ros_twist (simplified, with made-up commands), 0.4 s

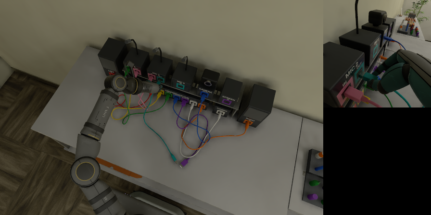R 620 151 146, 61 0 -79, 0 -100 -1, 2, tips 13 29 104, 13 50 105, 5 38 53. Base. Camera 163 -66 1000, 39 17 -91, 38 -93 -1

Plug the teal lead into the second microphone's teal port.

twist: {linear: {x: -0.024, y: 0.000, z: 0.000}, angular: {x: 0.00, y: 0.00, z: 0.00}}
gripper: {position: 0.000}
thumb: {thumb_x: 0.000, thumb_y: -0.006, thumb_z: 0.003}
index: {index_x: -0.001, index_y: 0.005, index_z: 0.004}
middle: {middle_x: 0.000, middle_y: 0.000, middle_z: 0.000}
cmd_vel: {linear: {x: 0.000, y: 0.000}, angular: {z: 0.000}}
